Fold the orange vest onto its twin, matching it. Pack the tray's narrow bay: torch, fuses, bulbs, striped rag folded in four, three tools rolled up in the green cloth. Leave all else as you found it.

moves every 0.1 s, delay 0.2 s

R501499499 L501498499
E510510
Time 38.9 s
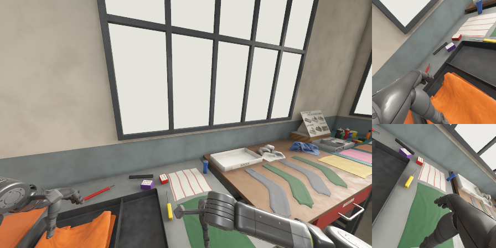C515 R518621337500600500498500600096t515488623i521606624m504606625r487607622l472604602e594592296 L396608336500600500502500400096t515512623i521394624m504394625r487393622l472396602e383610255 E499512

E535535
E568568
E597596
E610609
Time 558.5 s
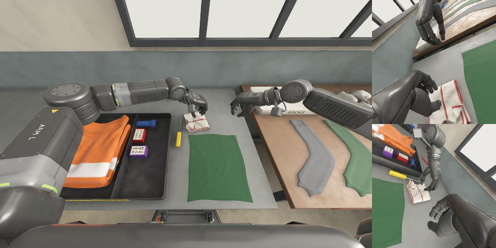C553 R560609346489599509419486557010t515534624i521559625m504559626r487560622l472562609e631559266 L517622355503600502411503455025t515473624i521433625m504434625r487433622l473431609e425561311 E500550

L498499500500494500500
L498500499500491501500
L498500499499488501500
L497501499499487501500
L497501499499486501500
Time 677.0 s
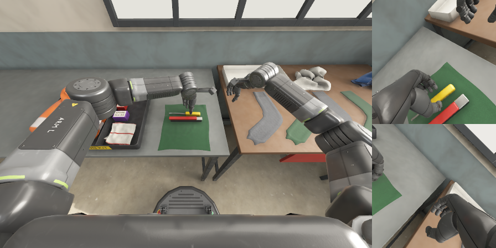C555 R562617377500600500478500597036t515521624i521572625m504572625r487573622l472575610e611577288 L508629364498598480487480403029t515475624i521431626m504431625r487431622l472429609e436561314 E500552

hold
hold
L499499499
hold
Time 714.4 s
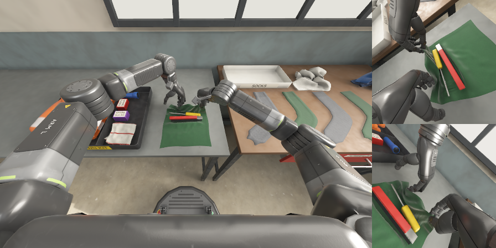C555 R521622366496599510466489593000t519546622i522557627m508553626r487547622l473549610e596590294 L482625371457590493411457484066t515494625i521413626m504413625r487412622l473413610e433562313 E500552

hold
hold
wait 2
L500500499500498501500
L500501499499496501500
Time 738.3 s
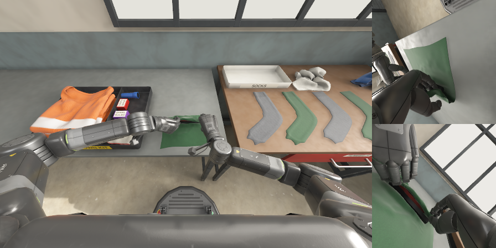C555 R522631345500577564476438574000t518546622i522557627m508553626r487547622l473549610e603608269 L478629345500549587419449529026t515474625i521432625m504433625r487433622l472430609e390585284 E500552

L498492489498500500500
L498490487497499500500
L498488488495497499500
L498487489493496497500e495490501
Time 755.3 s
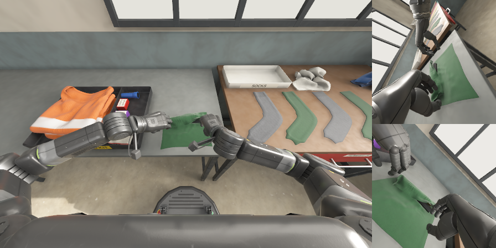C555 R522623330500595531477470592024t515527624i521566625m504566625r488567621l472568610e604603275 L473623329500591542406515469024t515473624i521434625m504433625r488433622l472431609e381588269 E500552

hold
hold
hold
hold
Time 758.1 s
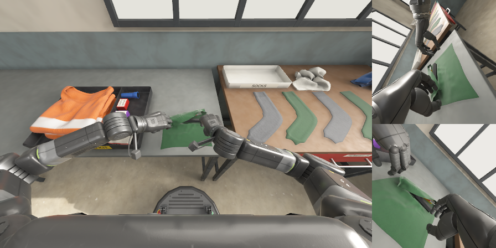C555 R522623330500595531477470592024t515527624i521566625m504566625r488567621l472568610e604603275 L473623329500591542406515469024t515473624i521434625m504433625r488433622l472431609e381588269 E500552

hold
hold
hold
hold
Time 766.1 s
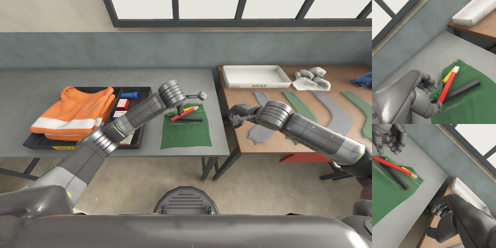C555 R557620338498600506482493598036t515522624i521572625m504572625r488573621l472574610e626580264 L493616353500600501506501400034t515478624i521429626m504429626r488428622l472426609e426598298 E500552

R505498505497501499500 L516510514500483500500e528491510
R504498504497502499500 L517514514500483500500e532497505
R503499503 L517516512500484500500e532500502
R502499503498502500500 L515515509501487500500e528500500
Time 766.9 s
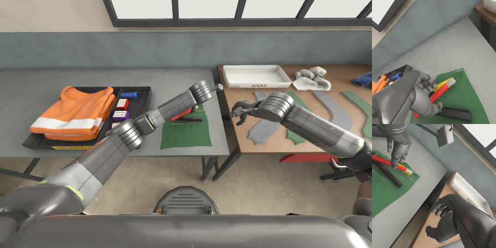C555 R561620341499600500486500599036t515522624i521572625m504572625r488573621l472574610e625580266 L506626363499600500546500411034t515478624i521429626m504429626r488428622l472426609e448594303 E500552

hold
hold
hold
hold
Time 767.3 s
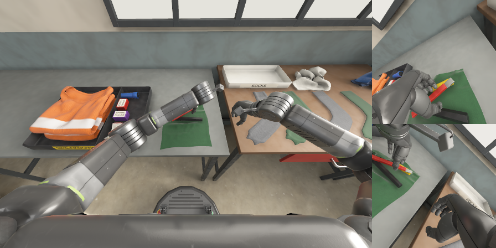C555 R561620341499600500486500599036t515522624i521572625m504572625r488573621l472574610e625580266 L506626363499600500548501412034t515478624i521429626m504429626r488428622l472426609e451594303 E500552

hold
R498498499 L498498500
hold
L498498499500500499500
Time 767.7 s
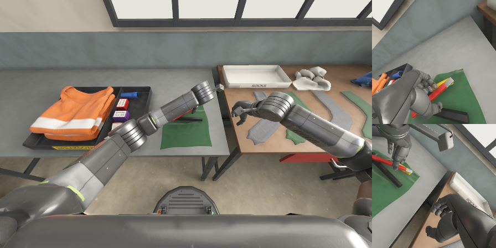C555 R561620341499600500486500599036t515522624i521572625m504572625r488573621l472574610e625580266 L506626363499600500547501412034t515478624i521429626m504429626r488428622l472426609e451594303 E500552

R499499499
hold
hold
hold
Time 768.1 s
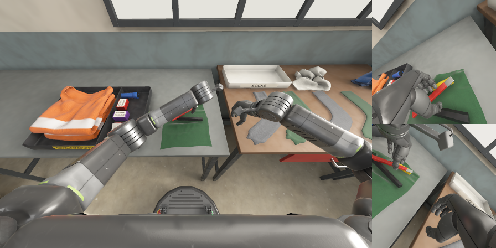C555 R561620341499600500486500599036t515522624i521572625m504572625r488573621l472574610e625580266 L506626364500600500547500412034t515478624i521429626m504429626r488428622l472426609e450594303 E500552

hold
hold
hold
hold
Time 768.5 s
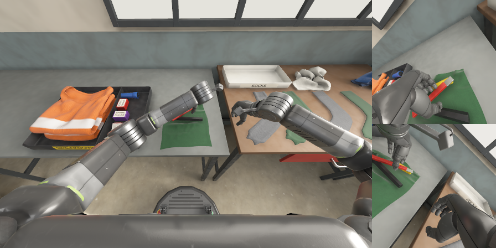C555 R561620341499600500486500599036t515522624i521572625m504572625r488573621l472574610e625580266 L506626364500600500547500412034t515478624i521429626m504429626r488428622l472426609e450594303 E500552

hold
hold
hold
hold
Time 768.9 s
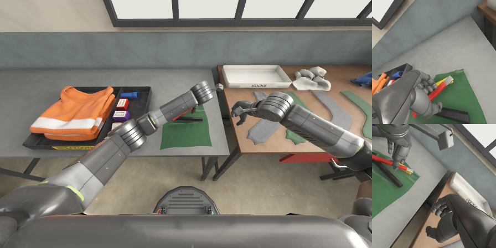C555 R561620341499600500486500599036t515522624i521572625m504572625r488573621l472574610e625580266 L506626364500600500547500412034t515478624i521429626m504429626r488428622l472426609e450594303 E500552

hold
L499499501500498500500
L498499503500496500500e503493504
L497500505500493500500e504489506
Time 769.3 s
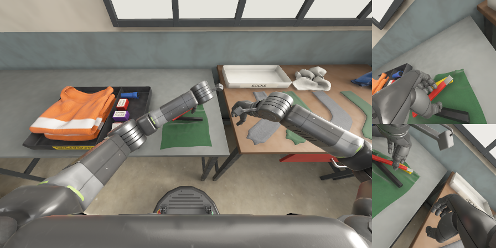C555 R561620341500600500486500599036t515522624i521572625m504572625r488573621l472574610e625580266 L506626364500600500548500412034t515478624i521429626m504429626r488428622l472426609e450594303 E500552

L496501507500492500500e505489506
L496502507500491500500e508491504
L497503507500491500500e508492504
L497504505500493500500e506493503
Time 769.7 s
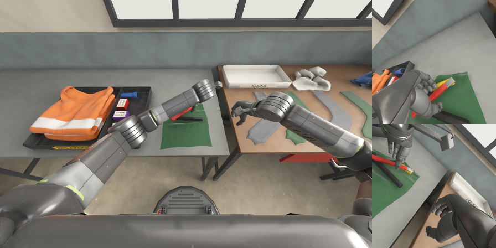C555 R561620341500600500486500599036t515522624i521572625m504572625r488573621l472574610e625580266 L505627367500600500557500418034t515478624i521429626m504429626r488428622l472426609e452590305 E500552

L498505503500496500500e503495502
hold
L499501499
hold
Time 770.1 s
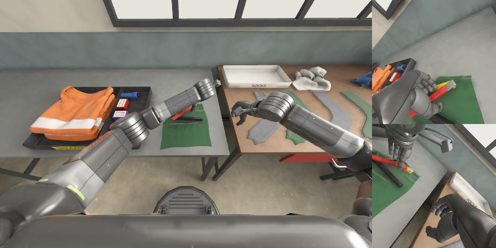C555 R561620341499600500486500599036t515522624i521572625m504572625r488573621l472574610e625580266 L504629368500600500563500422034t515478624i521429626m504429626r488428622l472426609e454588306 E500552

hold
hold
hold
L499500499
L499501499e499497502
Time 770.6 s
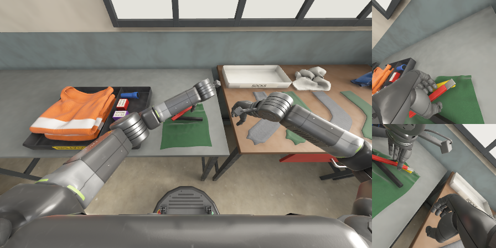C555 R561620341499600500486500599036t515522624i521572625m504572625r488573621l472574610e625580266 L504629368500600500563500422034t515478624i521429626m504429626r488428622l472426609e454588306 E500552

L499503499e498495503
L499502499e498495503
L499501499e499497501
hold
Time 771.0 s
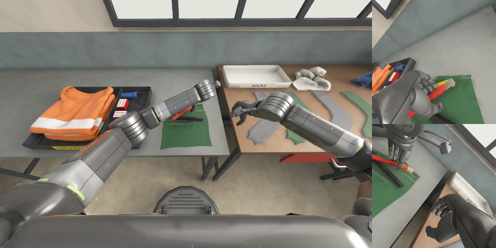C555 R561620341499600500486500599036t515522624i521572625m504572625r488573621l472574610e625580266 L504630368500600500562500422034t515478624i521428626m504429626r488428622l472426609e453587306 E500552

hold
hold
L497500501500497499500
L496500502500495499500e502495502
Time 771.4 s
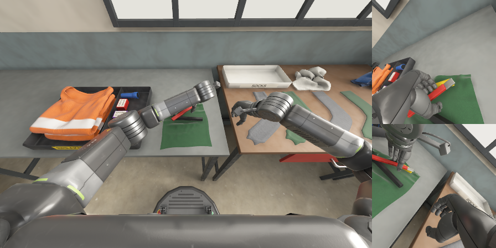C555 R561620341499600500486500599036t515522624i521572625m504572625r488573621l472574610e625580266 L504631368500600500562500422034t515478624i521428626m504429626r488428622l472426609e453587306 E500552

hold
L498498500
hold
hold
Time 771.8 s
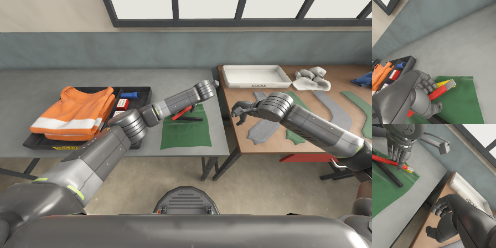C555 R561620341500600500486500599036t515522624i521572625m504572625r488573621l472574610e625580266 L504631369501600500566499425034t515478624i521428626m504429626r488428622l472426609e453586307 E500552

hold
L500499500
L500500500e502496502
L500501500501500501500e501494503
L499501499e500494503
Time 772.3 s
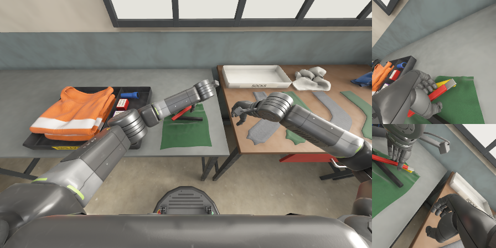C555 R561620341499600500486500599036t515522624i521572625m504572625r488573621l472574610e625580266 L504631369501600500566499425034t515478624i521428626m504429626r488428622l472426609e453585307 E500552

L499501499e501496502
L499499499e501502499
hold
hold
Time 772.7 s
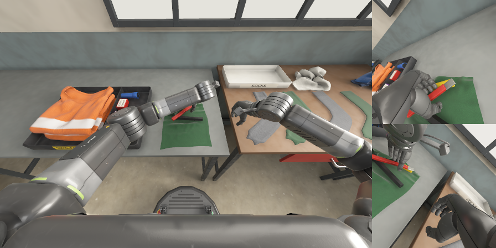C555 R561620341499600500486500599036t515522624i521572625m504572625r488573621l472574610e625580266 L504631369500600501566501425034t515478624i521428625m504429626r488428622l472426609e453584308 E500552

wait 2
Li500501500
Lt500495500i500505500m500506500r500505500l500505500
L499499499
Li500506500m500506500r500505500l500505500
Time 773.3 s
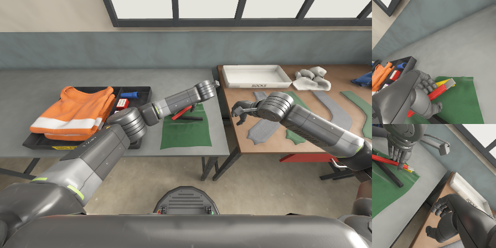C555 R561620341499600500486500599036t515522624i521572625m504572625r488573621l472574610e625580266 L504631369500600501566501425034t515478624i521428625m504429626r488428622l472426609e453584308 E500552

Lt500496500i500506500m500506500r500505500l500505500
Lt500496500i500506500m500506500r500505500l500505500
Lt500496500i500506500m500506500r500506500l500505500
Lt500496500i500506500m500506500r500506500l501505500
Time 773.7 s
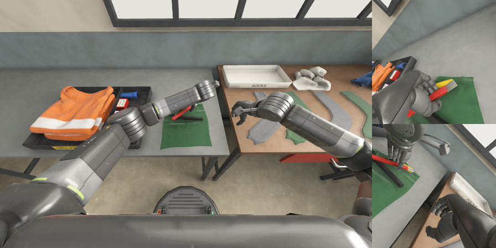C555 R561620341499600500486500599036t515522624i521572625m504572625r488573621l472574610e625580266 L504631369500600501566501425022t515472624i521435626m504436626r488435622l472432609e453584308 E500552

Lt500501500i500506500m500501499r500506500l501505500
Lt500495499i500503499m501503499r500501499l500507500
Lt501482495i499507497m501505498r500502499l500506500
Lt502472490i499511495m501508497r500503499
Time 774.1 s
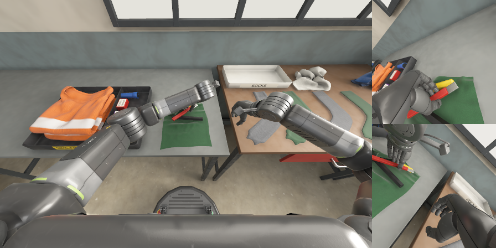C555 R561620341499600500486500599036t515522624i521572625m504572625r488573621l472574610e625580266 L504631369500600501566501425016t515471625i521441626m504441626r488441622l473439609e453584308 E500552

Lt503470488i499514494m500509496r500503499
Li499516494m500510496r500504499l500501500
Ll500501500
Li500517493
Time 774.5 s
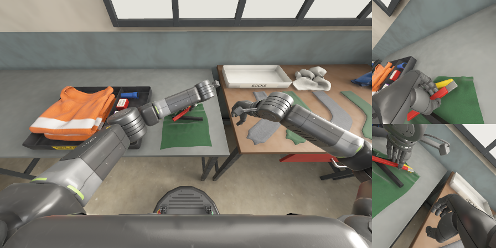C555 R561620341499600500486500599036t515522624i521572625m504572625r488573621l472574610e625580266 L504631369500600500566501425012t516468624i521441626m504441626r487441622l473445609e453584308 E500552

Lt501473489i500518493m501510495r501503499
hold
hold
hold
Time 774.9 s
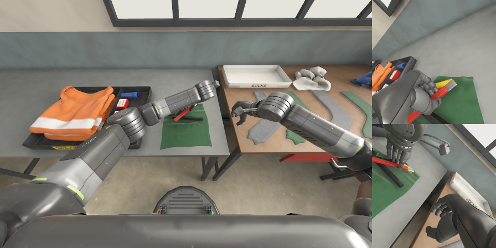C555 R561620341500600500486500599036t515522624i521572625m504572625r488573621l472574610e625580266 L504631369500600501566501425012t517468624i520440626m504442626r487443622l472446609e453584308 E500552

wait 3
L499497499t499473489
L499494499e499493503
L499490499e498490504
L499487499499500499500e498488505
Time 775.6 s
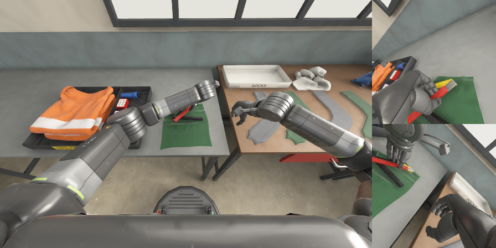C555 R561620341499600500486500599036t515522624i521572625m504572625r488573621l472574610e625580266 L504631369500600500566501425012t516468624i520441626m504442626r488443622l472446609e453583308 E500552

L499486499e498489505
L499486499e499488505
L499489499e499489504
L499491499e500490503
